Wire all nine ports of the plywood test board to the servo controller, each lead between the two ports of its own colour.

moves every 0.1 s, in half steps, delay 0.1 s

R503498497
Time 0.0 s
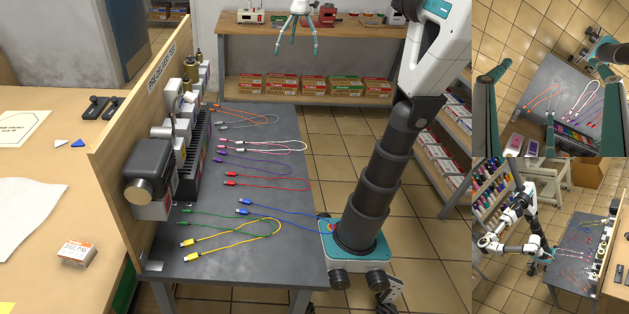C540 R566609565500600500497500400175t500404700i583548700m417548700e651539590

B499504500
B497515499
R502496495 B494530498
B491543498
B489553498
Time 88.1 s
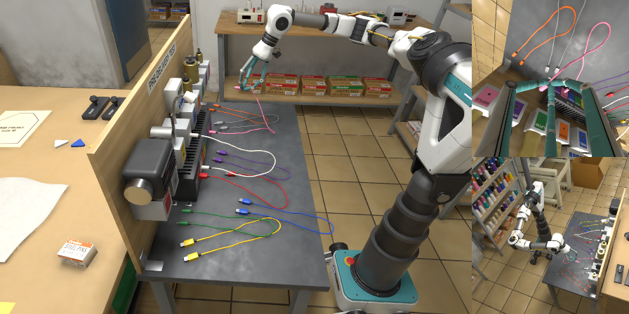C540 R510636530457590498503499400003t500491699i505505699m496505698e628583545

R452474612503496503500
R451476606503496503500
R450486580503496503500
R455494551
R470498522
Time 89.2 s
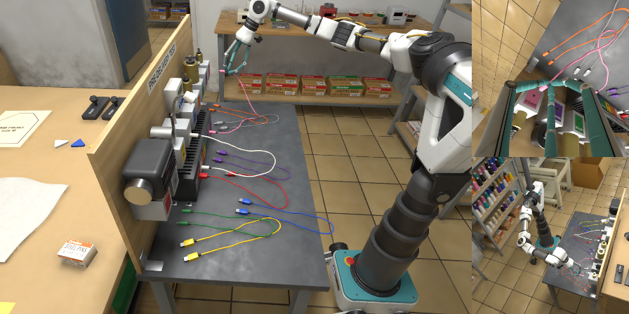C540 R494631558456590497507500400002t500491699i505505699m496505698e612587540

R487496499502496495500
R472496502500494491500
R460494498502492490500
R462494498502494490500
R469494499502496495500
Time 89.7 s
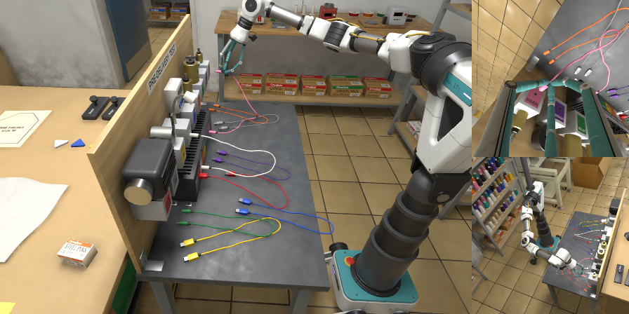C540 R489632558460592496511500401002t500491699i505505699m496505698e604587537

R475494498
R475496498
R479496498
R486496498
hold
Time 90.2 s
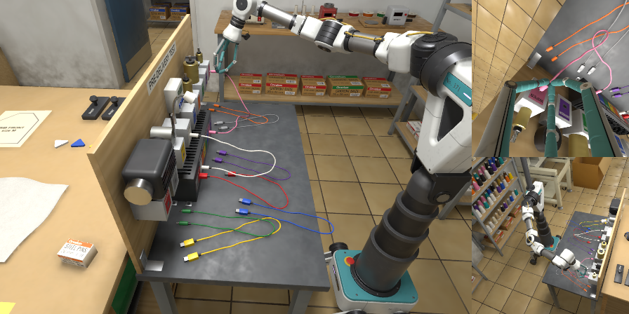C540 R483631559462592495512500401003t500491699i505505699m496506698e594585532

hold
hold
R492496497
R486494498
R480494496
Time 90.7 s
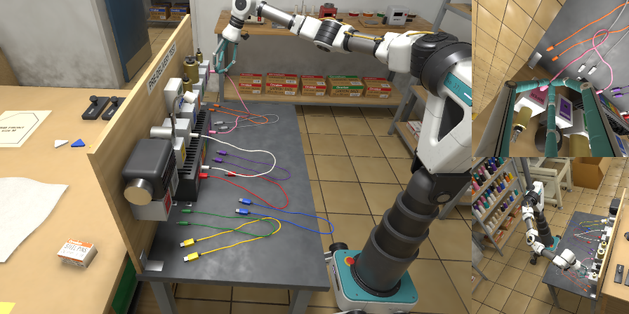C540 R483631559462593496512500401003t500491699i506505699m497506698e593585532

R478492495t500509497i490493496m506492497
R482494495t500508497i491493496m505493497
Rt500507498m503494499
Rt500508498i488492495m503493498
Rm504493498
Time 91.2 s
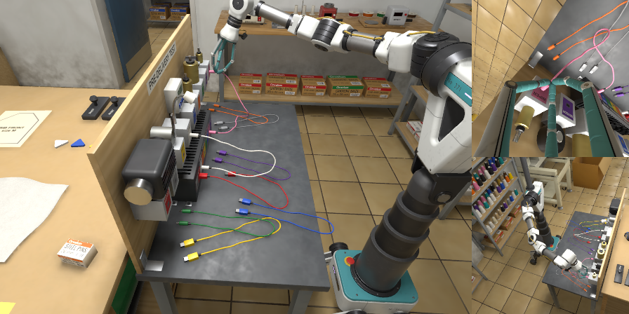C540 R481631559463593496512500401003t500492699i508506700m499506697e589583530

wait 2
R489498494
R489502494
R490502493
R494502492
R501498488
R509496485
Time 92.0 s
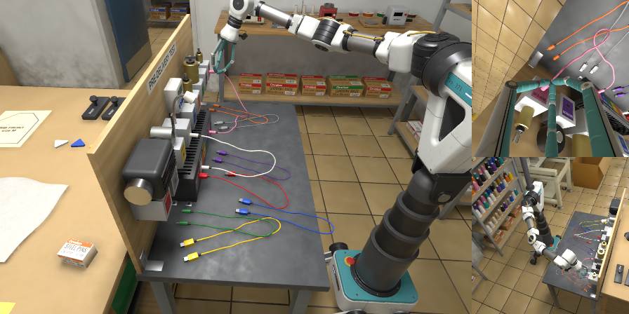C540 R481631559462593496512500401003t500492699i508506700m499506697e590584530

Rm504493498
hold
R505494491
hold
hold
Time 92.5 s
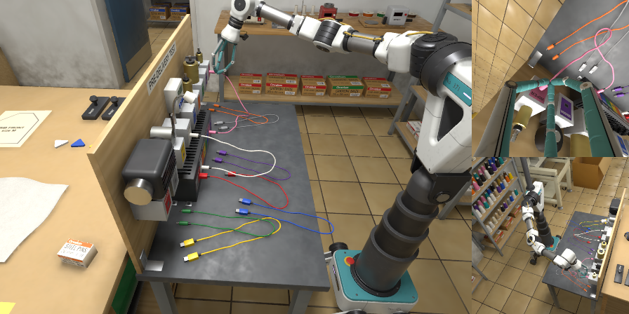C540 R481631558462592496512501401001t500490700i506504700m498503698e592585531

hold
hold
Rt500506498i494496497m502498499
Rt500499499i502501499m494502501
Rt500494500i507504500m489505502
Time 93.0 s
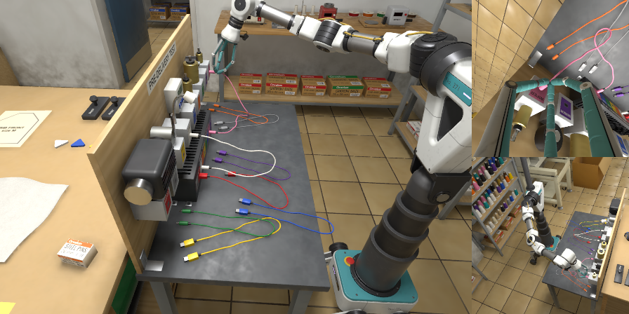C540 R482631558462592496512501401001t500490700i506504700m497503698e592585532

Rt500494500i509504501
Rt500495500i506503501
Rt500498500i502501500
hold
R505494498t500501500
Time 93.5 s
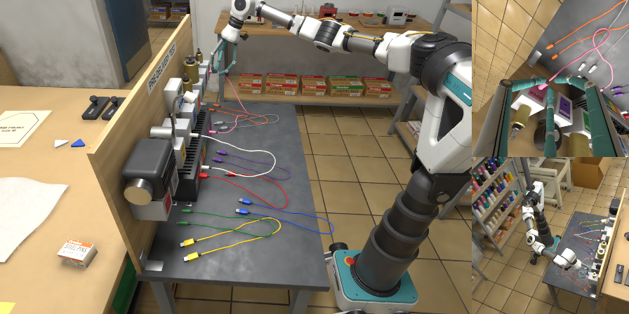C540 R482631557462592496512500401020t500483699i514508700m487508700e593585531

R517482499
R536468501t500498500i502501500m497502500
R557458500t500492500i507504500m493504500
R574458495499504503500t500493500
R588470480500508504500
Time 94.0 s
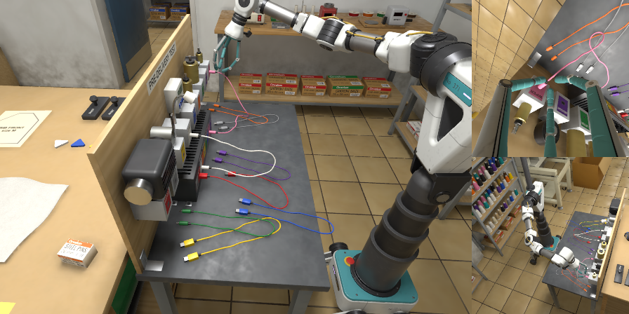C540 R487627558462592496512501401026t500480700i517510700m483510700e597584534

R594486460500512504500
R574508427501514506500
R546528398499514507500
R514544382498514505500
R496550379498514505500
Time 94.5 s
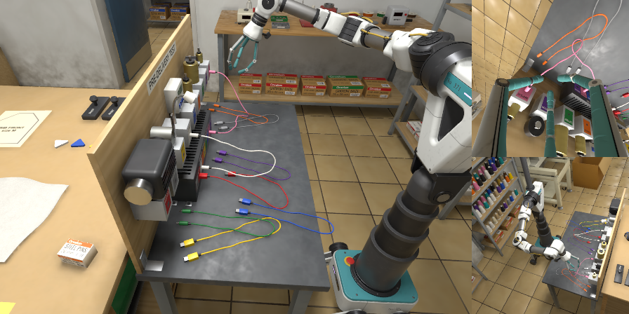C540 R503626548457590501503502400035t500476700i521512700m480512700e620583543

R486552381499514507500
R484552382499514507500
R485552384499516507500
R484552382499516507500
R485552384501516506500
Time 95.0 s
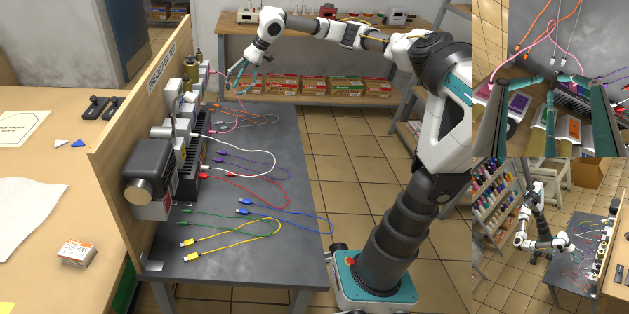C540 R500638522453588506491502400035t500476700i521512700m480512700e619588542

R485552384501514506500
R484552382501514506500
R484552382501514508500
R484550382501516508500
R485552384500516509500e437548452
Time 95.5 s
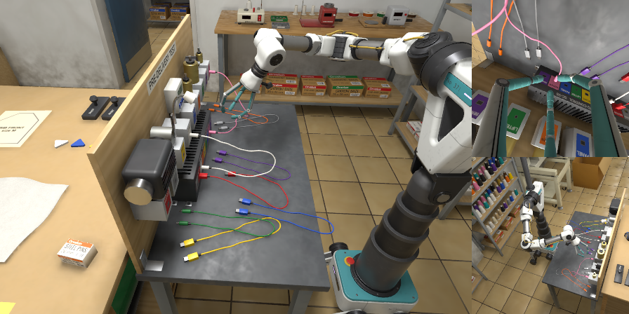C540 R496650497449585512479501402035t500476700i521512700m480512700e607598536

R485552390499516507500e439550448
R487554403501514506500e448548449
R491554427501510506500
R497548455500508504500
R502530479
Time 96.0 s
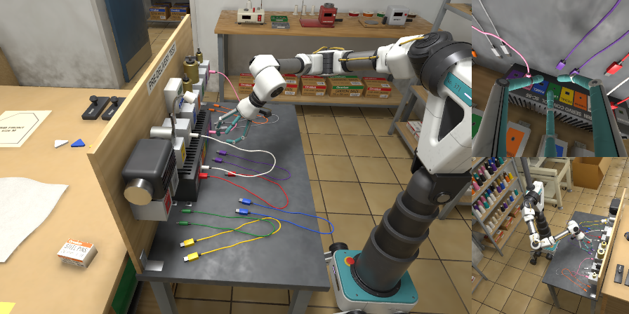C540 R492662474447583518468500405035t500476700i521512700m480512700e593610524

R502512495
hold
hold
hold
R500520496503496501500
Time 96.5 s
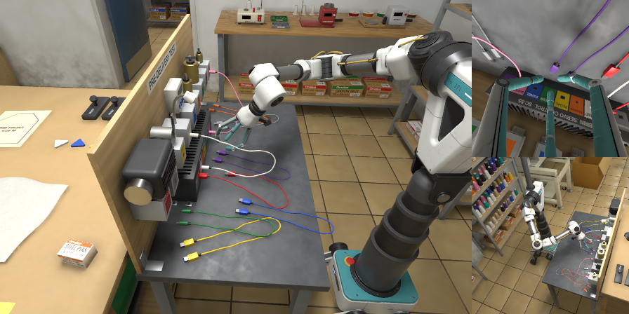C540 R492667472446582519466499406035t500476700i521512700m480512700e593612523

R498540496503492501500
R498552496
R499550498500494500500
R503546497
R501538497
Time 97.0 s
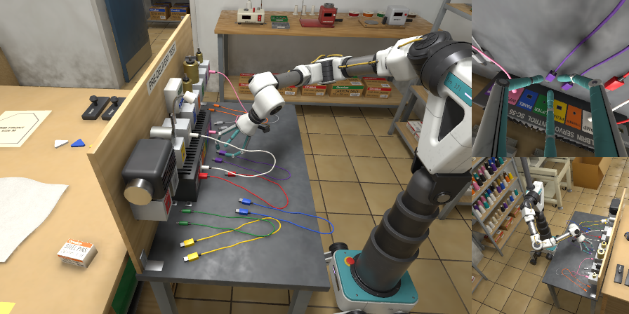C540 R491676472445582517470500405035t500476700i521512700m480512700e594615522

R503524497
hold
Ri507502503
Rt500503500i504500503m503498500
Rt500505500i502499503m505497500
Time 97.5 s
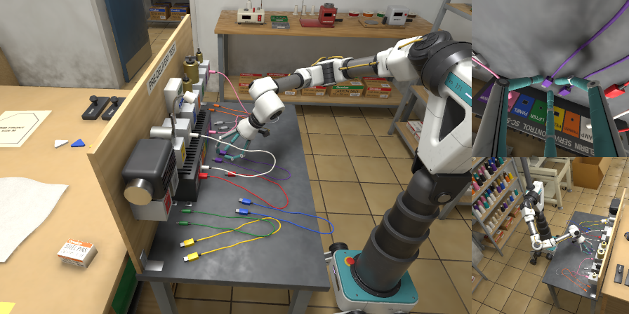C540 R491679471445582517471500404030t500476700i513510697m480512700e595617522

Rt500505500i501498503m505497500
Rt500505500i501498502m505497500
Rt500501500i505500502m505497500
Rm505497500
Rm505497500
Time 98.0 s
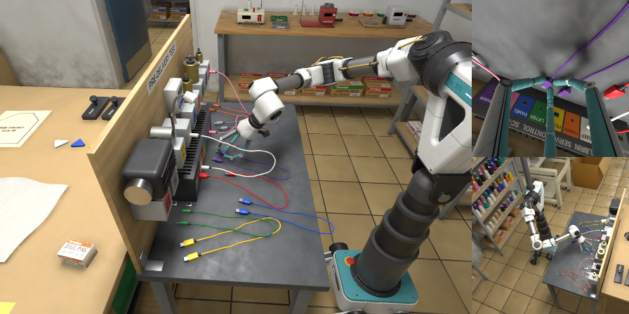C540 R491680471445582517471500404018t500481700i509508698m488507700e595617522

Rt500505498i500496500m505497498
Rt500515495i488490495m516491493
Rt500523491i477484489m526485486
Rt500526490i474482486m528482485
R502500499i480482488m522481487
Rt500524491m522480487
Ri482481489m521479487
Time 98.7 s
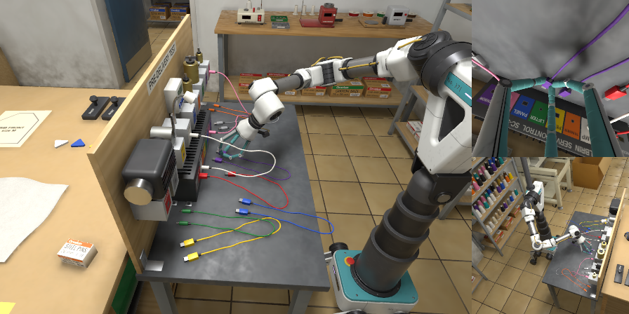C540 R491680472445582517471500404010t500483698i503507696m495507698e595617522

hold
hold
R503478501
R505456506i483480489m520478487
R510438526501496502500t500521493i486482492m516480490
R520436550500492500500t500517495i492486495m510483494e536450550
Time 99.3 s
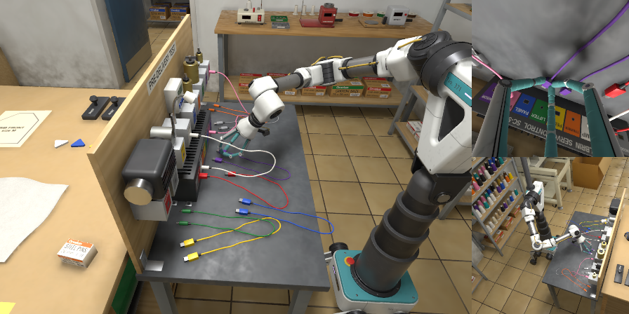C540 R491677472445582517471500404009t500483698i503507696m495506698e595616522

R531440578500488500500
R538442599500484500500t500521493
R541444609500482500500
R536454609500482500500i492487495m510483494
R513486591500484500500
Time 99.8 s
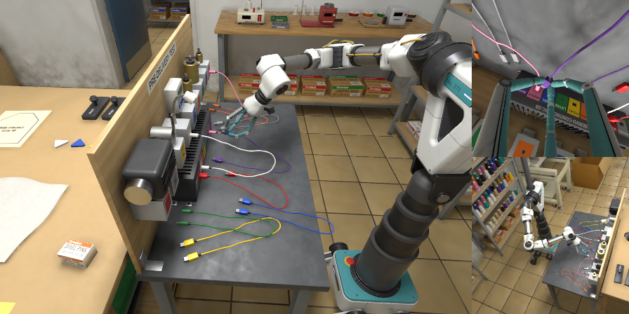C540 R497665489444582512480500402010t500481699i503506697m494505698e609603535

R485518568500484500500
R467538539500486500500
R465540516500490500500i493486494m509483493
R477526502
Ri493486495m508482494
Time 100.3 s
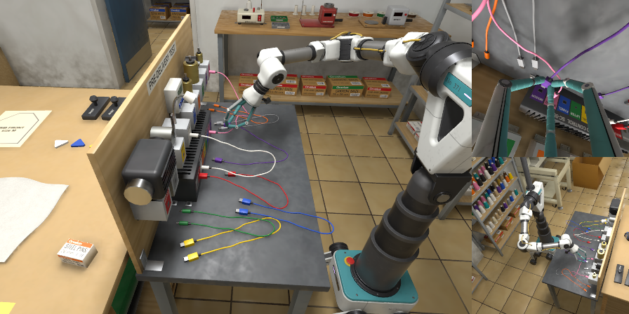C540 R495668503443582505491500400010t500481699i504506697m494505698e616599539

hold
hold
R489496496503496503500
R476496495506492504500t500520493i494486495
R468496497508492503500
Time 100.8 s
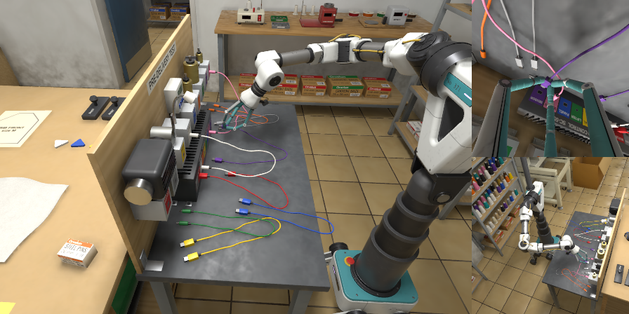C540 R493669503442582505492501400010t500481699i504505697m493504698e615600538

R471496498t500522493i495486495m508483494
R473496499503498501500
R475496498
R476496500e481502491
R477496497
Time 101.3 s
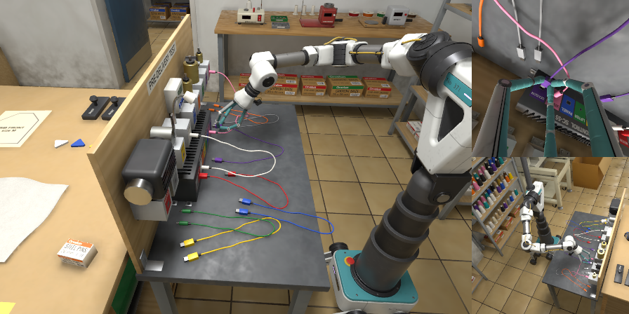C540 R486669503441581505496504400010t500480699i504505697m494504698e610603536

Rt500522493i495485495m507484494
Rt500522492i493484494m508483493
Rt500524491i490482492m510481492
Rt500527490i487481491m512479491
Rt500529489i486481490m513479490
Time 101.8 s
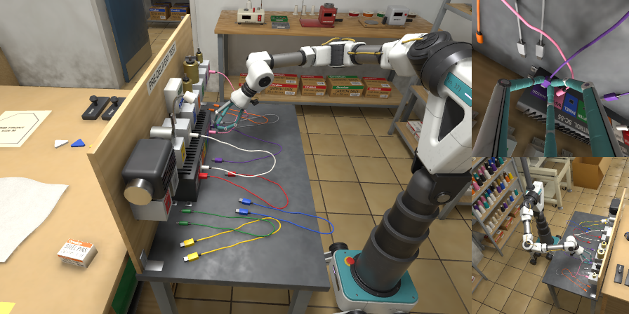C540 R483669503441581505496504400009t500480699i505504697m494504698e607603535

R497498499
R496498500t500532487i482479488m516476488
R491498500t500534486i480477486m519474486
R487498499t500535486i479477486
R482496499m519473486
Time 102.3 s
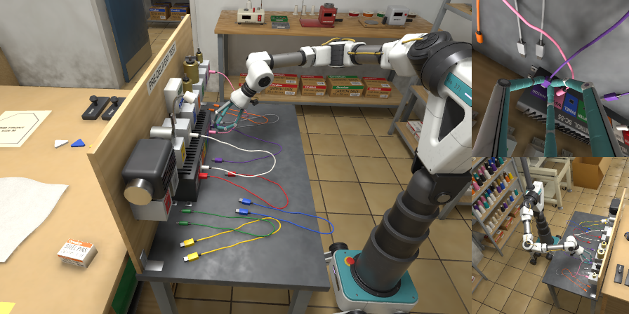C540 R483669503441581505496504400008t500480699i504504696m495504697e607603535

R482496499i480477486m518473486
hold
hold
Rm516472487
hold
Rt500534487i471482483m531481481
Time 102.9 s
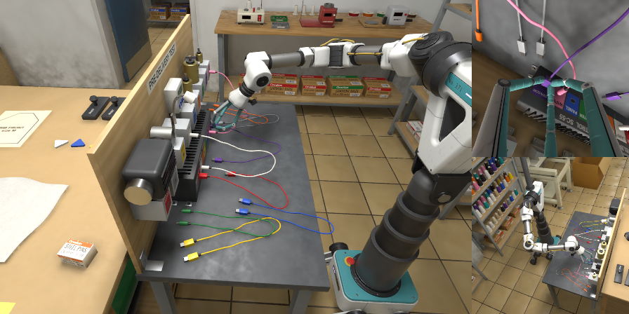C540 R482669503442581505496504400008t500480699i504504696m496504697e606604534

Rt500531488i474484485m528483483
R497498497t500527491i479485489m523484487
R506498495t500518495i485489493m516488492
R508498494t500506499i495496498m505496498
Rt500499500i500499500m499500500
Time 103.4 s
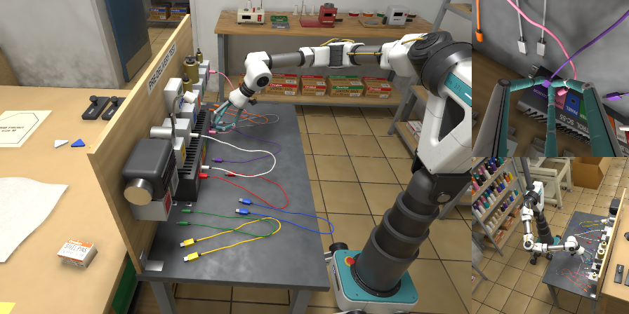C540 R482669504441581506496504400009t500481699i504506697m496505697e606603534

Ri501500500
Rt500499500i502500500m500501500
Rt500500499m500501499
R504496498499500498500
R506496499497500488500
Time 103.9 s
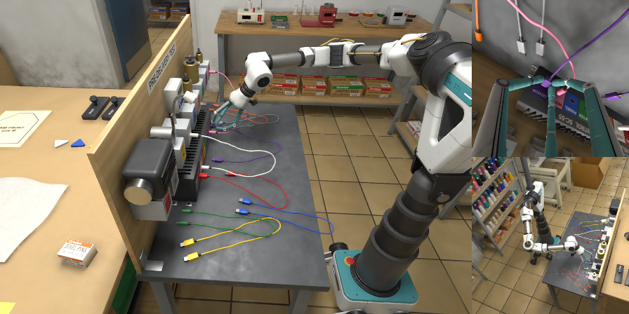C540 R482669503441581505496504400014t500478698i506507697m494507697e607603534

R512496501496502477500
R514496502493502470500i500500499
R514498502493504470500
R512496501495502478500
Rt500501500m501499500
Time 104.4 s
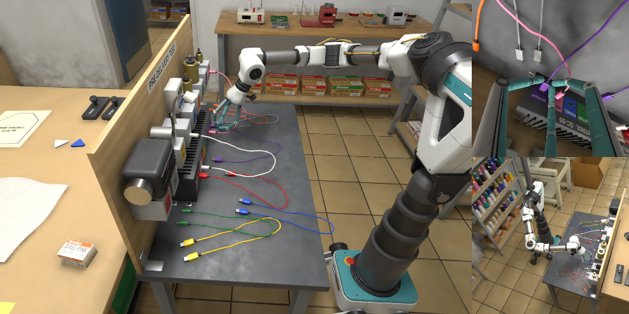C540 R485670504456590502495500400014t500478698i506506696m494507697e602603532

Rt500503500
Rt500499501i505500503m496498502
Rt500501501i504499503m498497502
R501498497t500502501i502499502m500497501
Ri498498501m502497501
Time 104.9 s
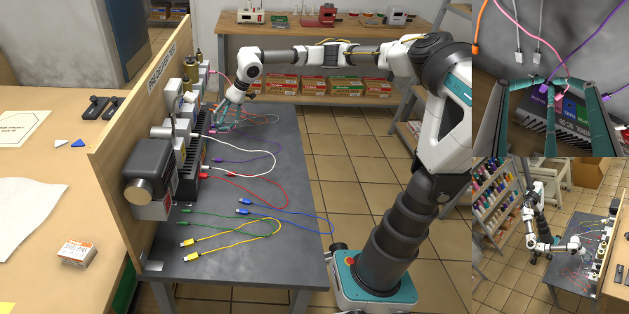C540 R486670504459591502495500400016t500480699i510506699m492507699e600603531

Rt500504500i497498500m503497500
Rt500504500i496498500m503496500
Rt500504500i496498500m504496499
Rt500499500i496498500
Ri496498500m505495499
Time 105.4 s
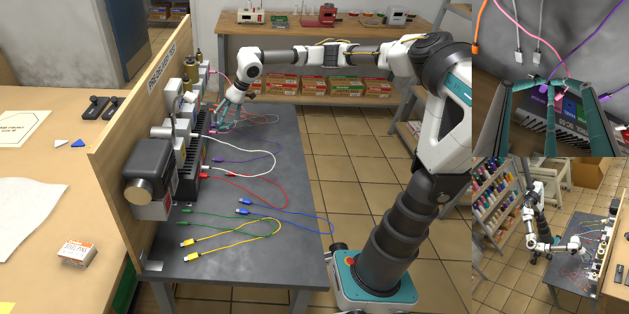C540 R486670504459591502495500400008t500484700i506503699m494505700e600603531

Ri496498500
Ri495498500m505495499
Ri494497499m506495499
Rt500501500i496499499m504497498
Rt500507498i491496495m510493495
Rt500512496i484493492m517489491
Rt500514495i481491491m520487490
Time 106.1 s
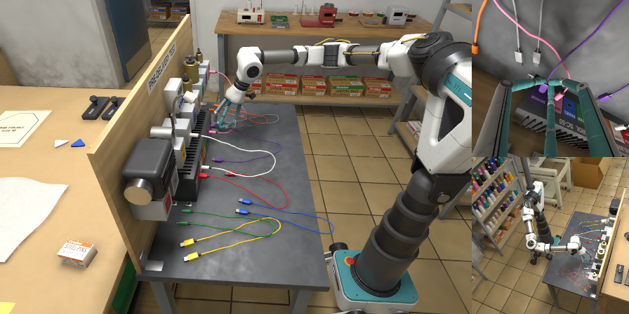C540 R486670504459591502495500400004t500484699i502499699m495505701e600603531

Ri483493492
hold
hold
R498496490t500518494i477490489m522482487
R491494484t500519493i476489488m523481486
R484494485i476489487m523481486
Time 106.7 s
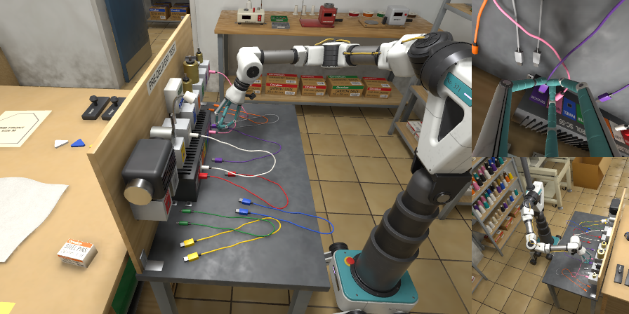C540 R486670504459591502495500400004t500485698i501497698m501506699e600603531

R477492488t500515495i481493491m517484490
R472490491t500510497i487497495m509488494
R467490491t500506499i492500498m505491497
R467490491
hold
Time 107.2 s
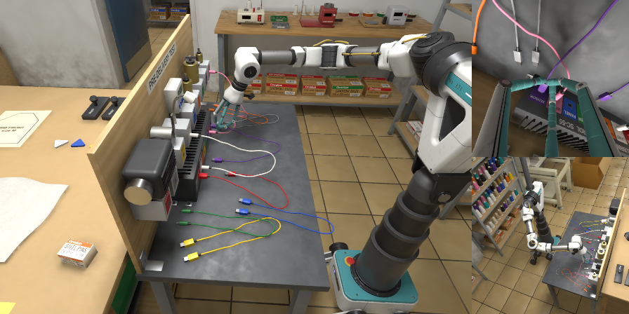C540 R485670503461592503493500400005t500483699i501496698m501505699e597604529

Rm505491496
hold
Ri491500497m506491496
R474490490t500509498i490499496m508490495
R481490487t500511497i488498495m509489494
R491492484t500512497i487498495m510489494
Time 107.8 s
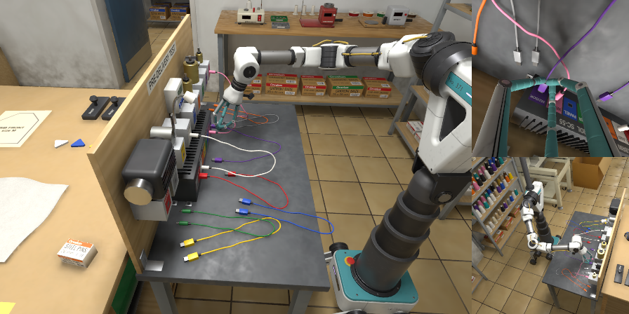C540 R485670503462592503493501400006t500482699i501495698m501505699e596604529

R495492485
R497492484t500512497i488499496
R491492484t500513497i487498495m511489494
R483492486t500514496i486497494m513488493
R475492489t500515496i485497494m514487492
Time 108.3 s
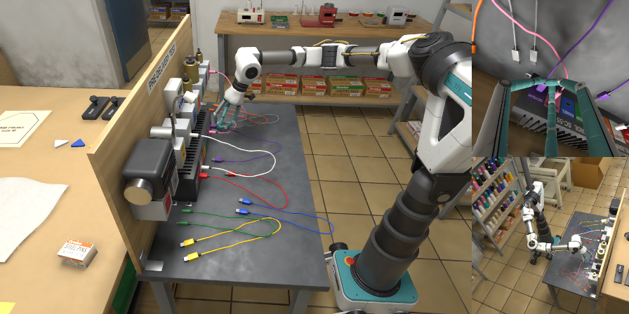C540 R485670502460592503493501400006t500482699i500494698m501504699e598604530

R469492490t500517495i483496492m515487491
R462490489t500518495i482495492m516486490
R457490489i481494491m518485490
R457488489t500519494i479493490m519484489
Rt500521494i479493490m520484488
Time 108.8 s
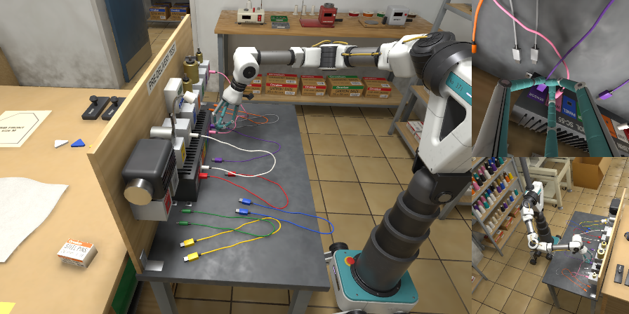C540 R484670502462592504492501400006t500482698i500494697m502504699e595604528

Rt500522493i477493488m520483487
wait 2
R481494491
R493494494
R508496499
R517496499
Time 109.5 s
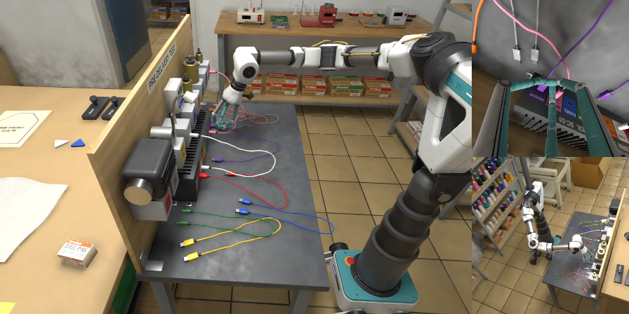C540 R484670502461592504493501400006t500482698i500494697m503504698e596604529

R519496498
Rm521482487
hold
Ri478491488
hold
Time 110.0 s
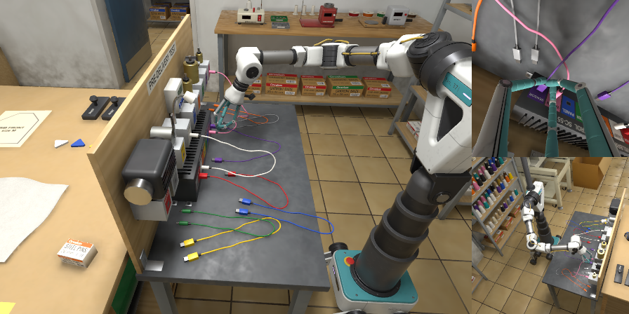C540 R485669502458591502495500400005t500484698i499496698m502506699e599603531

R504496498500500500500
hold
hold
hold
R502496499500500500500
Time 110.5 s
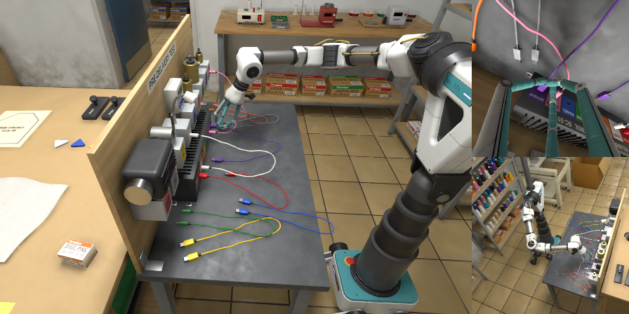C540 R485669503458591502495500400005t500485698i499496698m502506699e600603531

hold
hold
hold
R503496497m521482487
Rt500517495i482493490m517484489
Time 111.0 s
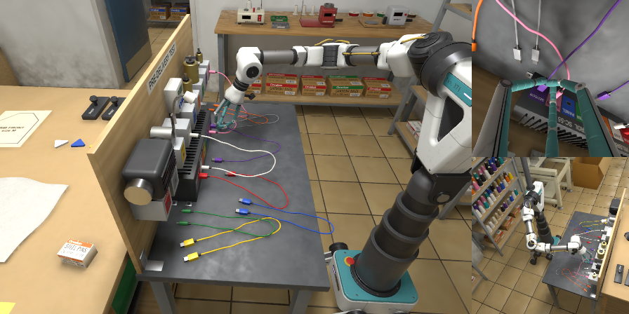C540 R485669503458591502496500400005t500485698i499496698m502506699e600603531

Rt500509498i496501496m503492495
Rt500501501i511509501m489500500
Rt500499501i515511502m485503501
Rt500498501i515510503
Rm493501501
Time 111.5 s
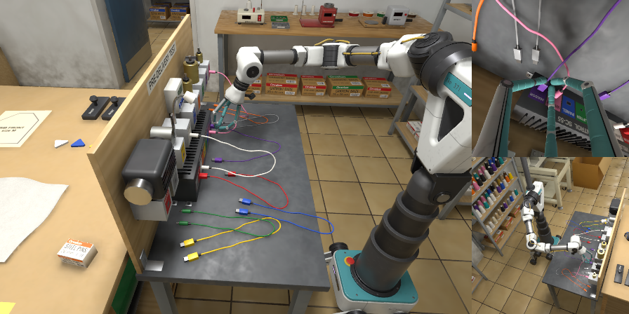C540 R485669503458591502495500400015t500484699i510505699m490509699e600603531

hold
hold
R510486498t500501500
R522468495501502497500t500500501m499500500
R533454485500502500500t500494500i505503500m494503500
R539448469500500504500t500493500i506504500
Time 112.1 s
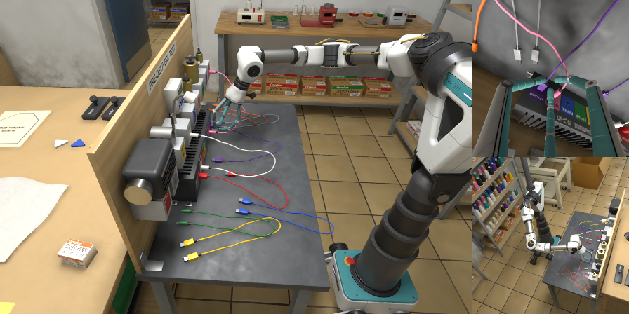C540 R486668502459591502495500400021t500483700i515508699m486509700e600602532

R531460442500498509500
R515478408500498511500m498501500
R498494380501498513500
R490502366502500514500
R488506367500500515500
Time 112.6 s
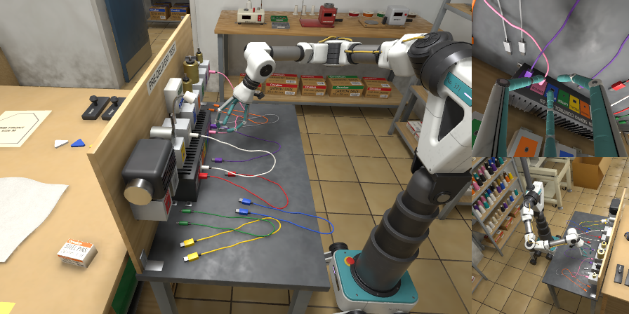C540 R491661488453588502496500400035t500476700i521512699m479512700e601602532

R491510373500498515500
R493520398500498511500
R496532429500498509500e482526475
R499530463
R502518484500500504500
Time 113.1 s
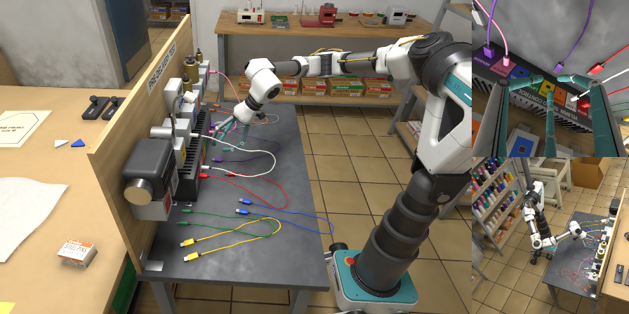C540 R488664463445583502496500400035t500476700i521512699m479512700e592610523

R502504495
hold
hold
hold
R502500499
R501520497500502500500
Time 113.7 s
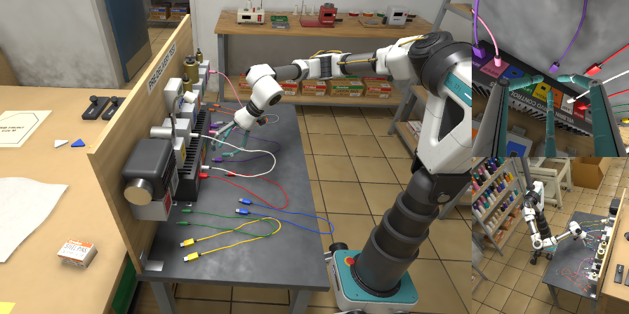C540 R488667461443582502497500400035t500476700i521512699m479512700e592611523

R502540495500506500500
R502552495
R502550495501504502500
R501544497
R504538498
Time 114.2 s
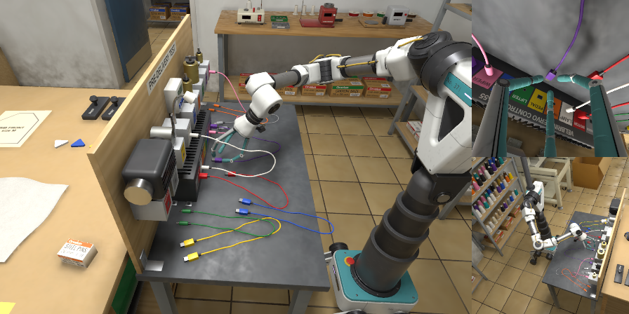C540 R487675461443582503494500400035t500476700i521512699m479512700e592615521

R504524498
hold
Ri507501503
Rt500504500i505499503m503498500
Rt500506500i502498503m505497500
